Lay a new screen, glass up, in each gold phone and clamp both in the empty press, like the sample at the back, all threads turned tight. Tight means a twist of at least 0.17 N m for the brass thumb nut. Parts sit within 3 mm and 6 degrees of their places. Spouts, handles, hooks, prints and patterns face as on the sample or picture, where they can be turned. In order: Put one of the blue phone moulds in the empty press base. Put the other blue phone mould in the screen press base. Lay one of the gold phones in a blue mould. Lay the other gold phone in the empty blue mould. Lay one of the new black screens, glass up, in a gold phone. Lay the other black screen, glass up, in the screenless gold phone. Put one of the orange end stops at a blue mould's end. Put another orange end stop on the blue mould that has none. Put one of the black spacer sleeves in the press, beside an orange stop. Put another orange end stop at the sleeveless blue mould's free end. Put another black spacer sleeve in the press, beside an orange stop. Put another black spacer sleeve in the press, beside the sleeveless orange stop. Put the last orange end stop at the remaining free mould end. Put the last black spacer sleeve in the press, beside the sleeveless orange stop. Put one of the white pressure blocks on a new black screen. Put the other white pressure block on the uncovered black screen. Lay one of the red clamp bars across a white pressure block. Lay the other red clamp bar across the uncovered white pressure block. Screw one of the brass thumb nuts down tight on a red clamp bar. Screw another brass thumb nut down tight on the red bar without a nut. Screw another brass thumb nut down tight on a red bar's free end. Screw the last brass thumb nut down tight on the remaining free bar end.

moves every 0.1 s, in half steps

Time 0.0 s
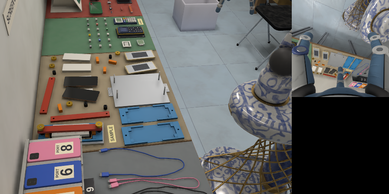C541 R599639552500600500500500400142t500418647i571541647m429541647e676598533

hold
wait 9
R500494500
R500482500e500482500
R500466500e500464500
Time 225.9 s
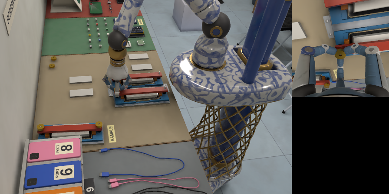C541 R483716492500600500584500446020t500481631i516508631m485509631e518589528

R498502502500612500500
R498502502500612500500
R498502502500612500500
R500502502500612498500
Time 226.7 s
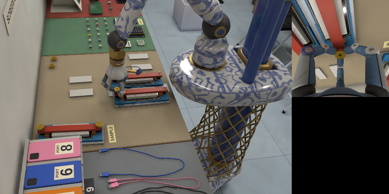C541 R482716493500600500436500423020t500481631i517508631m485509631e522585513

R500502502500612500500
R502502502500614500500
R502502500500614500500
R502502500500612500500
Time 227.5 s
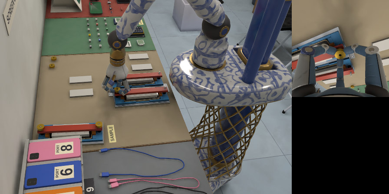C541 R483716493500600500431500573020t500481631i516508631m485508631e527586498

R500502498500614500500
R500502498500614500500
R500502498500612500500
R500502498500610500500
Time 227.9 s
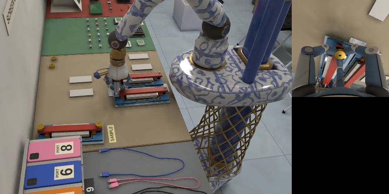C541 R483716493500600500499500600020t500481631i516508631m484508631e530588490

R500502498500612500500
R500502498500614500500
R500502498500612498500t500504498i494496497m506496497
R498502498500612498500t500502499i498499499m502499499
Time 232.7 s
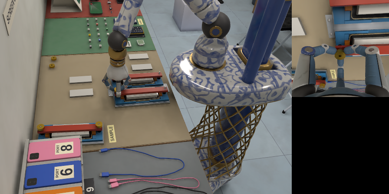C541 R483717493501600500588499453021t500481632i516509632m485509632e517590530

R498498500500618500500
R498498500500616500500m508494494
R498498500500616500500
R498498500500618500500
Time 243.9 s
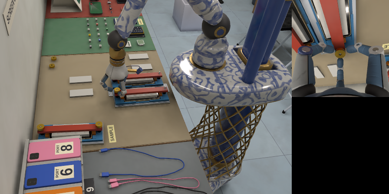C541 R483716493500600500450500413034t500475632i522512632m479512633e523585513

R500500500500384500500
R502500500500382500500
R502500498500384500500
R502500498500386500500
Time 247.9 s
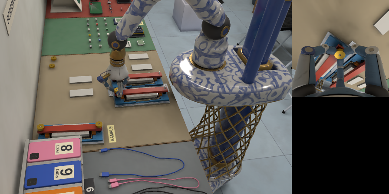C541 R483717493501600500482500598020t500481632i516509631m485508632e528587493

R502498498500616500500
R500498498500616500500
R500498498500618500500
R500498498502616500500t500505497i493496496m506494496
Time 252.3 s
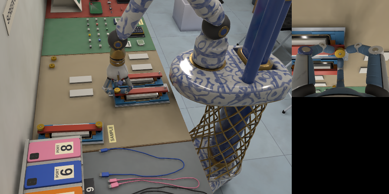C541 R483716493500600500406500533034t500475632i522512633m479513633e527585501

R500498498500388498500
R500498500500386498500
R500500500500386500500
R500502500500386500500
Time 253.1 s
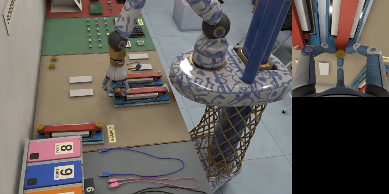C541 R483717493500600500488500401025t500479633i518511633m483510633e522586516

Rt500498500i496497500m505497500
Ri499500500m505497500
Rt500501499i498499499m502499499
R502500502500508500500t500505497i494497496m505497495
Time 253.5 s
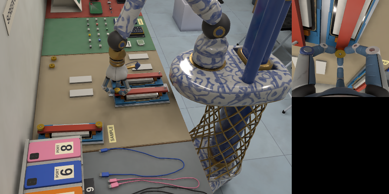C541 R482717493500600500491500400023t500479633i518510633m485508633e521586517

R502500502500548498500t500508496i490495494m509495493
R500500500500592498500t500506497i492496495m508496494
R500498500500612500500i491496494m509495494
R502498502500614502500t500506497i491495494
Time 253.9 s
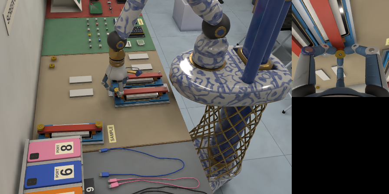C541 R482717493501600500438500421020t500481632i516509632m485508632e522586512

R502498500500616500500t500507496i490495493m510495493
R500498500500614500500
R500498500500614500500
R500498500500616500500
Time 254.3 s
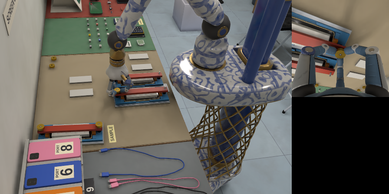C541 R483717493501600500400501510020t500481632i516509632m485508632e525585504

R500498500500614500500
R500498500500612500500
R500498500500612500500
R500498500500616500500
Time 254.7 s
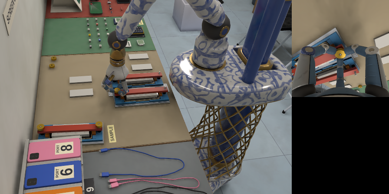C541 R483717493501600500443501582020t500481632i516509632m485508632e527586497

R500498498500614500500
R500498498500614500500e517512451
R500498500502614500500
R500498500502614500500
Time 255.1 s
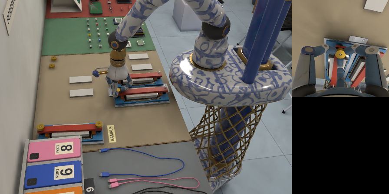C541 R483717493500600500528500596020t500481632i516509632m486508632e531589487

R498498500500614500500
R498498500500614500500t500505497i492496495m508496495
R498498500500616498500t500502499i497499499m503498499
R498498500500606498500t500499500i500501500m499499500
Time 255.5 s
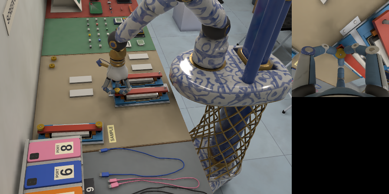C541 R483717493500600499591500541021t500481632i518508632m486511633e533593478

R500498500500564500500t500498500i500502500m498499500
R502500500500510500500t500497500i500503500m498498499
R502500500502454500500t500497500i501502499m498499499
R500498500502410500500t500496500i503502499m494502499
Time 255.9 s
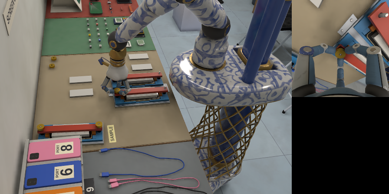C541 R483717493500600500592500538025t500478632i518511632m484510633e534593477

R500496502500390500500i504502500m494503500
R500496502500386500500
R500498502500386500500t500499501i501501501
R500500502500386500500
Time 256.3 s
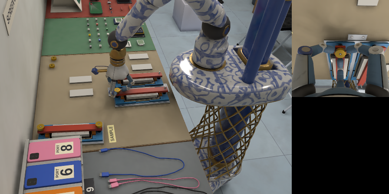C541 R483716493500600500521500598034t500475632i522512632m478513633e531589485

R500500502500386500500m501500500
R500498500500386500500
R500498500500386500500
R500500500498386500500
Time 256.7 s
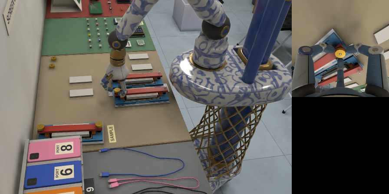C541 R483716493500600500438500578034t500475633i522513633m479513632e529586494

R500500502498386500500
R498498502500384500500m499500500
R498498500500386500500
R500500498500386500500
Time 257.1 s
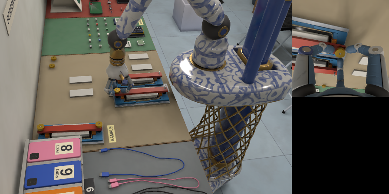C541 R483716493500600500400500502034t500475633i522513633m478513633e526585502

R500500500500386500500
R500500500500386500500
R500500498500384500500
R500502498500388500500t500503500i498498500m502499500
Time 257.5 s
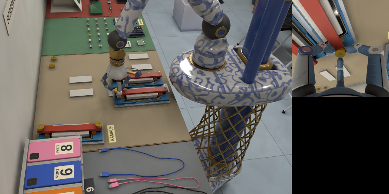C541 R483716493500600500428500431034t500475633i522513633m478513633e524585510

R500502500500388500500t500505500i496497500m504498500
R500502500500396500500t500505500i496497500
R500502500500434500500t500504500i495498500m504498500
R500500500500478500500t500498500i495498500m504497500
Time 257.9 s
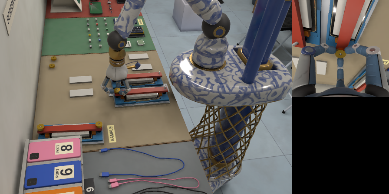C541 R483717493500600500491500400025t500480633i518510633m482510633e521586516

Ri499500500m504497500
Rm504497500
Rt500500499i499499499m501500500
R500500500500500500500t500504498i494496497m504498497
R502500500500508500500t500507496i490494494m508496494
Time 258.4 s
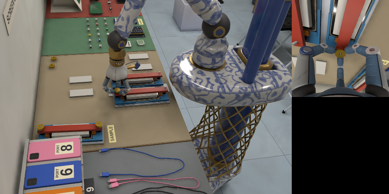C541 R483716493500600500492500400023t500478632i517510633m485509633e521586516

R500500502500548500500t500509496i487493492m511494492
R500500502500592500500
R500500502500612500500t500506497m509493494
R500500502500618500500i486498493
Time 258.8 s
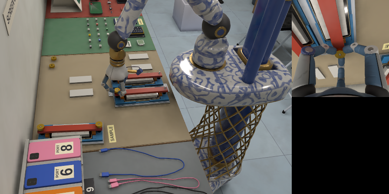C541 R483717493500600500439500421020t500481631i518505632m487511632e523585511

R500498502500618500500i486500493m507490494
R500498502500614500500i485501493m506489494
R502500502500616500500
R502500502500610500500m503487494
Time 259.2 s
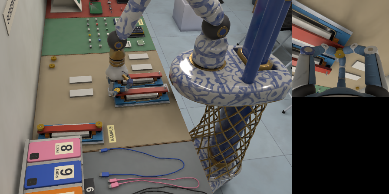C541 R482717493500600500400500498020t500480632i516506632m490513631e525585503

R500498500500460500500
Rt500508496i488500494m501485495
hold
Ri492497495m506488494
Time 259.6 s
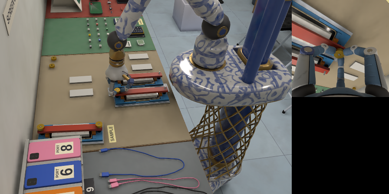C541 R482717492500600500402500481019t500479632i512509631m486510632e525585505

hold
R504500504500504500500t500511494i489494492m510486490
R505500509500518500500t500513492i486492489m513485487
R505500511498530498500m513484487
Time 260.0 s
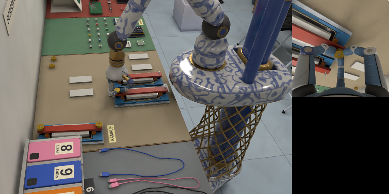C541 R482717493500600500401500487018t500480632i513509631m487510631e525585504

R505498509498536498500t500513491
R505498507500536500500i484493489
R505498507500536500500t500514491i483494489m509482488
R506498505500532500500
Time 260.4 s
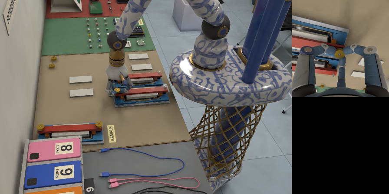C541 R482717493500600500401501514019t500480632i515506632m490512631e525585503

R505498507500522500500i482496489m507479488
R505498507500514500500
R505498507500512500500i482498490m507478488
R507498507500512500500
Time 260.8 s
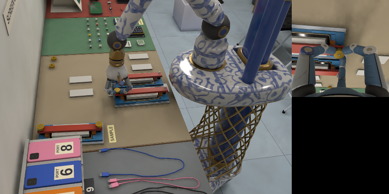C541 R482717493500600500404500527018t500480632i515505631m490513631e526586501

R507498509500514500500i483500490m506477487
R507498509500514498500
R507498509500512498500
R502498502500498500500
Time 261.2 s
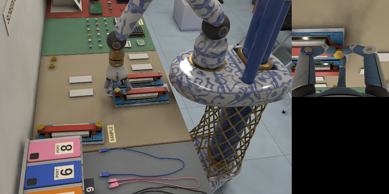C541 R482717493501600500406501535018t500480632i515504631m491513631e526586500

Rt500514490i482502490m506476487
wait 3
R502498502
hold
R502498502
Ri484502491
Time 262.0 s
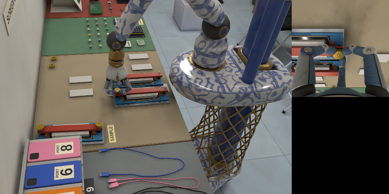C541 R482717492501600500406500533017t500480631i512505631m489513631e526586500

R500500500
hold
R502498502
Rt500513491i485503492
Ri486502493m508478487
R502498504t500507496i494500497m505488495
R503496506t500499500i500499500m501500500
Ri501500500m499500500
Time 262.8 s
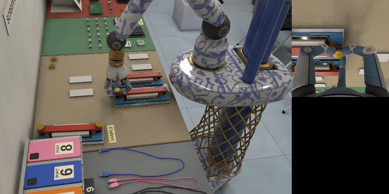C541 R482717492500600500406500533020t500479632i514505632m490514632e526586500

Rt500499499i500502499
Rt500498499i500502499m497500500
Rt500497500i501503499m496500500
Rt500494501i506507500m491501500
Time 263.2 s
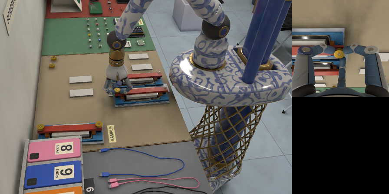C541 R482716493500600500406500533024t500477631i516506632m487515632e526586500

Rt500496501i507508500m490499500
Rt500499501m493498501
Ri503502501
Ri500500501
Rt500501500
